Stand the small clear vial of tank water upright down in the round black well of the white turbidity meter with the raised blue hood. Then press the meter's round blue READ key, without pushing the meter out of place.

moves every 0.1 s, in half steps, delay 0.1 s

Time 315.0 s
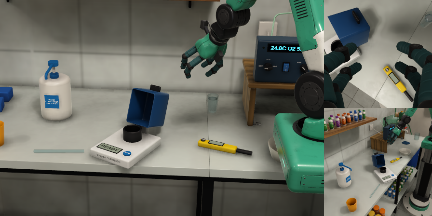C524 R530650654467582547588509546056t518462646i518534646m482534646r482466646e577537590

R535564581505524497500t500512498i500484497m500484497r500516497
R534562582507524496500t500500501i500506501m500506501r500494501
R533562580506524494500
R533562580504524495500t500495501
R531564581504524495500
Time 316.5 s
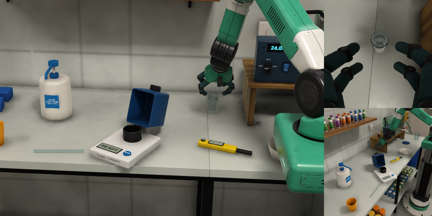C524 R548682696496579562600500506054t518465647i518534646m482534646r482466646e567567625

R501544527
R503564535
R502568533501500502500
R501558522
R501540513
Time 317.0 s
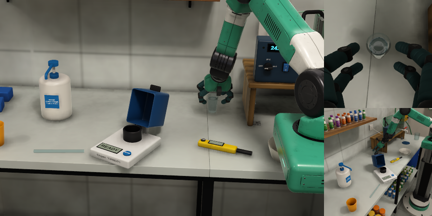C524 R548695703496579562600500506054t518465647i518534646m482534646r482466646e566577632

R500520504500498500500
hold
R500500500
hold
hold
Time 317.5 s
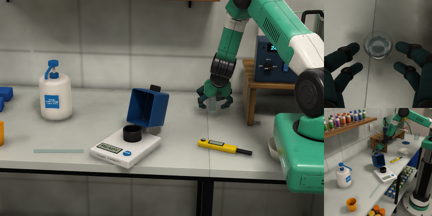C524 R548699704496579561600500507054t518465647i518534646m482534646r482466646e565582635

R500500500t500512500i500489500m500489500r500511500
Ri500488500m500488500
Rt500512500i500488500m500488500r500512500
Rt500509500i500496500m500488500r500511500
Rt500502499i500498499m500495500r500505500
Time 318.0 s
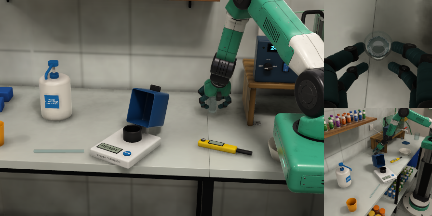C524 R548698704496579562600500507036t518474647i518527647m482523646r482477646e565582635

Rt500507498i500489497m500493498r500507498
Rt500513495i500477493m500487494r500513494
Rt500518493i500472490m500481491r500519491
Rm500485493r500515493
Rt500520493i500472490m500490496r500510496
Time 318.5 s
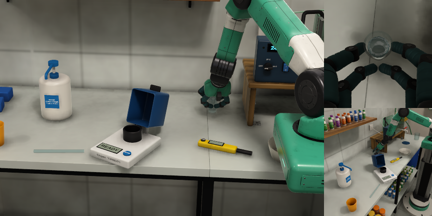C524 R548699704496579562600500507034t518476647i518526647m482506640r482493640e565582635

Ri500471490r500507498
hold
hold
hold
hold
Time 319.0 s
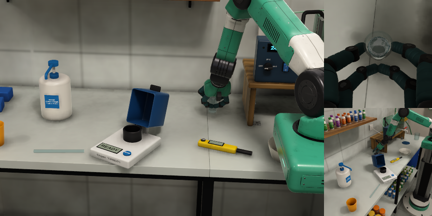C524 R548699704496579561600500507034t518476646i518526647m482506641r482494641e565582635

hold
R498486492
R498472483500502500500
R496452472500504500500
R495438462
